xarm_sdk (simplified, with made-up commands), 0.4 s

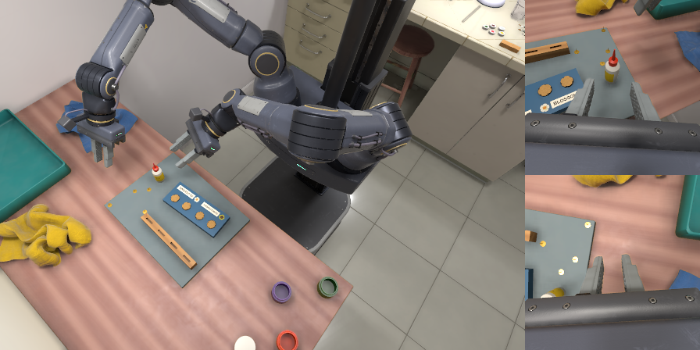R 591 -321 105, 41 11 -91, 25 -97 0, 24. L 443 -191 98, 75 -34 -57, -42 -91 0, 49. Base. Camera 681 280 841, -41 -30 -86, -66 75 5
right.set_servo_cartesian([590.8, -320.8, 104.9, -179.8, -25.0, 14.4])
right.set_gripper_position(185)
left.set_servo_cartesian([443.2, -190.8, 98.0, -179.9, -55.0, -24.6])
left.set_gripper_position(375)
base.move(0.0, 0.0, 0.0)

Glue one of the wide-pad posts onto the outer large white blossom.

right.set_servo_cartesian([590.8, -320.8, 105.0, -179.8, -25.0, 14.4])
left.set_servo_cartesian([467.3, -202.0, 77.9, -179.9, -60.2, -24.6])
left.set_gripper_position(360)
base.move(0.1, 0.0, 0.0)
